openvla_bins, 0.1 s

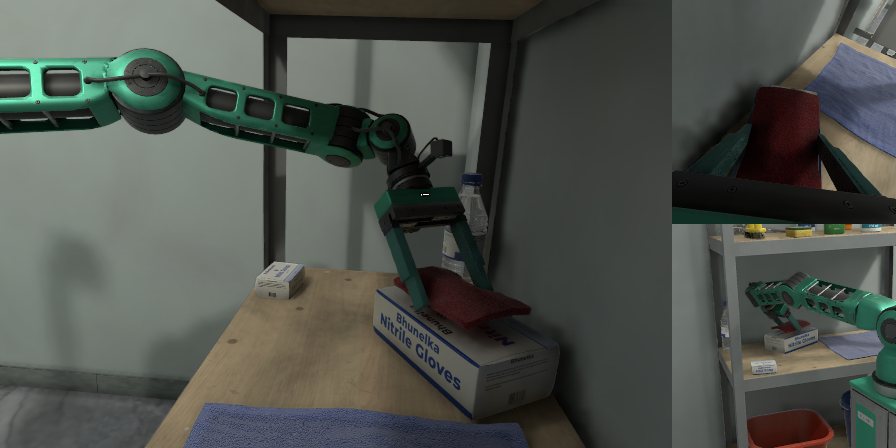R 166 100 633, 26 87 -41, -90 8 -42, 103. Camera 347, 4 -97 -25

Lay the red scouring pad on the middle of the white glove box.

128 130 129 127 128 127 255
